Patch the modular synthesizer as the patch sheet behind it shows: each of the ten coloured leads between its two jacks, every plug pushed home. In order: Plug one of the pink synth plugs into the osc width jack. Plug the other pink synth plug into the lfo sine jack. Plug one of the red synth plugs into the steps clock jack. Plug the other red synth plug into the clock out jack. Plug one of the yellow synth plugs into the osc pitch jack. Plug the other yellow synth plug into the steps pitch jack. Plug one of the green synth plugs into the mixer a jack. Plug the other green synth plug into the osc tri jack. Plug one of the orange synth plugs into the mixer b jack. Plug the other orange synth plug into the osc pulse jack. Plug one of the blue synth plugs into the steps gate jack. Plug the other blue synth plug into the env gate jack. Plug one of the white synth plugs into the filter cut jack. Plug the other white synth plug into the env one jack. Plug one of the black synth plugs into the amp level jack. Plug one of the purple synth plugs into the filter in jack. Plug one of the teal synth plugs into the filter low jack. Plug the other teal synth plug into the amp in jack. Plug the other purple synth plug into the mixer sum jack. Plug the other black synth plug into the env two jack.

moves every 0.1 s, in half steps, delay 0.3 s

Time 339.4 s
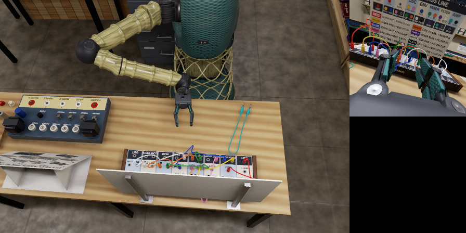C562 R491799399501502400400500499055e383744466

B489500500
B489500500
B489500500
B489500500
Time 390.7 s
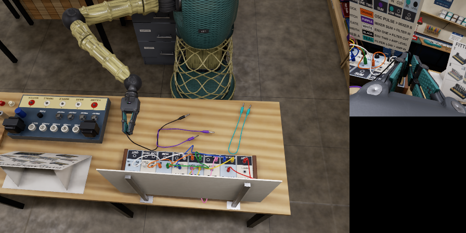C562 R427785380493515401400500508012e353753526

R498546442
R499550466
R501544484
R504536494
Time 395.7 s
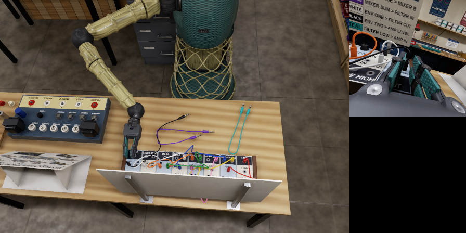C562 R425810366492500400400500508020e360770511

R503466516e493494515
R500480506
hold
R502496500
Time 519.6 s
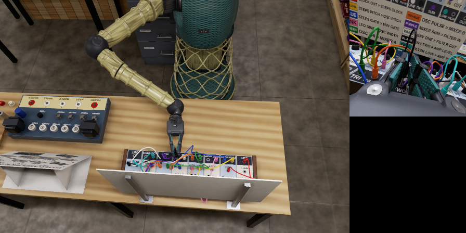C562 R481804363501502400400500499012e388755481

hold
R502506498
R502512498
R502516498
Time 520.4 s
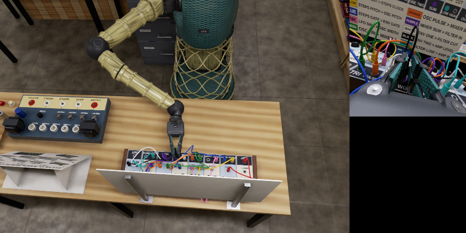C562 R481807363501502400400500499012e388757481

R502526498
R500528496
R500530496504498498500
R500526496
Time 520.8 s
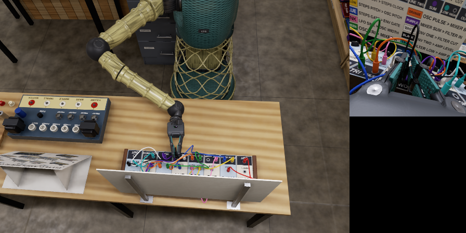C562 R481808363500501400400500500012e388758480

R502526496
hold
hold
R502512496504500500510
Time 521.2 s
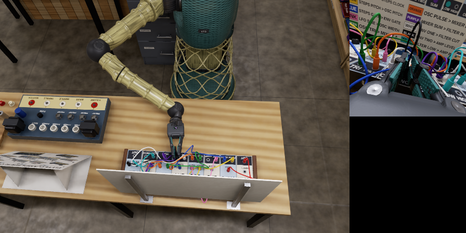C562 R481811363501501400400500499012e388760480

R502504498504500500508
R500500504
R501496514
R501492540
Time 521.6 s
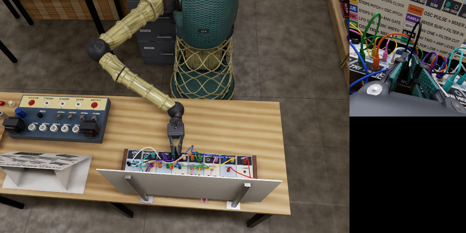C562 R481811363501501400400500499012e389760480

R499486564
R500482576
R499478574500500500513
R500466556
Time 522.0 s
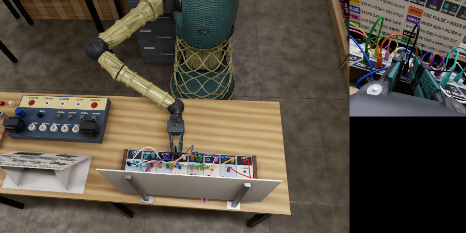C562 R481810369501502400400500499020e387759481

R501458536500500500532
R501466516
R500480504
R500492500
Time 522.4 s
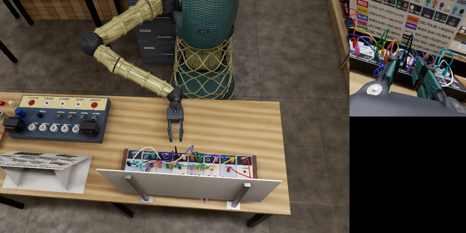C562 R480804382501503400400500499037e380756488

R500496500
hold
hold
R502500504
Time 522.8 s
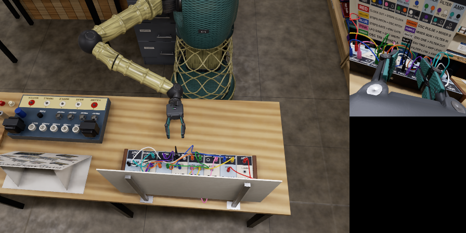C562 R480800384501503400400500499055e379753489

R503498512
R502488532506500500500
R504476554514500501500
R508458578524500500500
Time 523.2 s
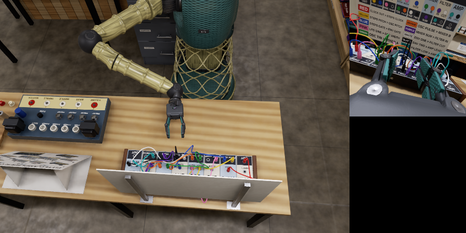C562 R481800384501503400400500499055e379753489

R511444593534500500523
R509436602538500501500
R509440600536500501534
R508454584530500502500
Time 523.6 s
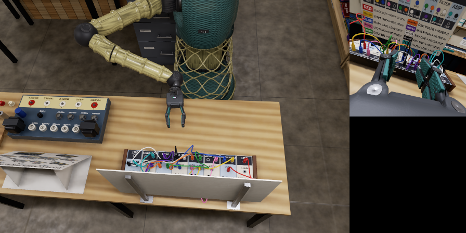C562 R481793398501516401400501499055e376747495

R507470564522500500500
R505484540
R503494520
hold
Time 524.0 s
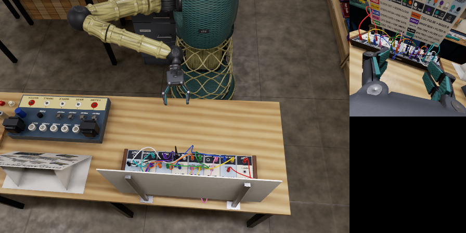C562 R483782417501538408400500499090e372731506

hold
hold
hold
hold
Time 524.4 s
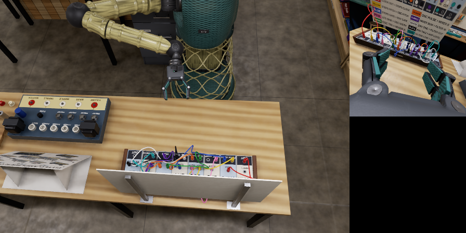C562 R483781421501541409400501499090e371728508

hold
hold
hold
hold
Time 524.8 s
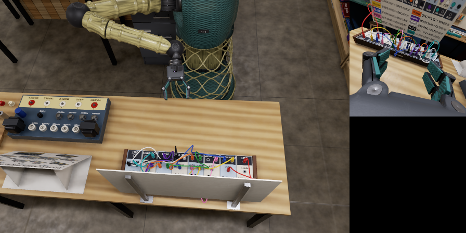C562 R483781421501541409400500499090e371728508

hold
hold
hold
hold
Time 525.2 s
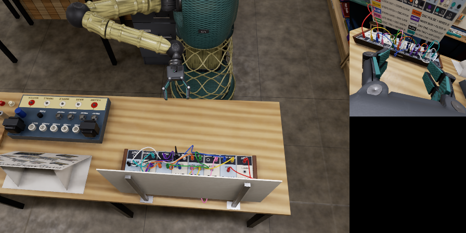C562 R483781421501541409400500499090e371728508

done
